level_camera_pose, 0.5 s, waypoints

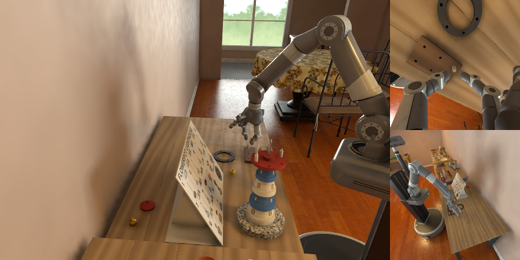R 285 680 1322, -3 100 7, -47 -8 88, 24, tips 0 -24 176, 30 124 157, 0 23 178, -30 124 157. Base. Camera 759, 0 43 90, 100 -1 0
R571670581497600507453492588024t500500500i500500500m500500500r500500500 B500500500

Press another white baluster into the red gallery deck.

R572674580497600507453492588024i500499501
